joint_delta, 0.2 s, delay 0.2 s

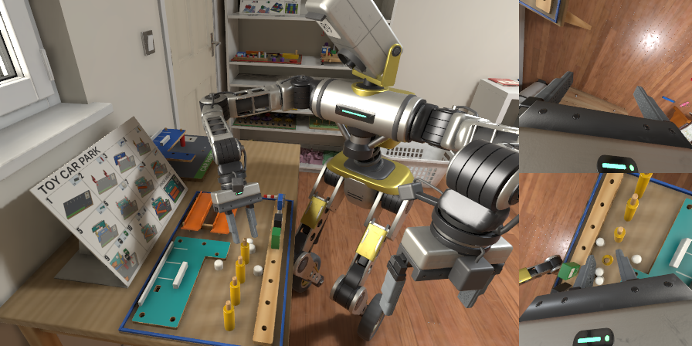R joints 82 35 -86 95 -91 60 -13, 504 -45 97, 17 47 -87, 94 -34 1, 37. L joints 109 46 -96 66 99 -102 69, 531 347 240, 0 0 -100, -75 66 0, 110. Torso joints 286. Base. Camera 901 355 613, -64 -57 -51, -67 74 2

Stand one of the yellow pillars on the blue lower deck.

R472494468484479452489500 L501500500500500499500500 B500500500
